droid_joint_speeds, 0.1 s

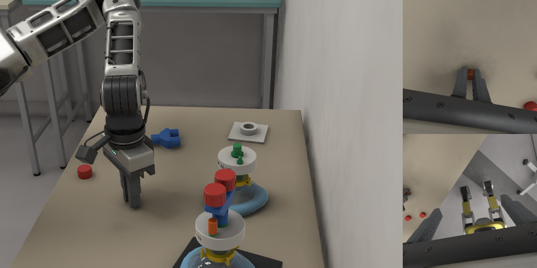R joints 139 9 -97 82 -42 98 -107, 341 19 274, 0 0 -100, 0 -100 0, 110. L joints -29 115 21 122 104 -71 -60, 351 327 15, 0 0 -100, -98 18 0, 11. Torso joints 303. Base. Camera 1017 -137 604, -62 60 -50, 70 71 -1

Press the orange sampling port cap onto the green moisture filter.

[0.00, 0.00, 0.00, 0.01, 0.00, 0.00, 0.00, 0.00, 0.19, 0.02, 0.03, -0.11, 0.19, -0.19, 0.11, 1.00, 0.001, 0.000, 0.000, 0.00]
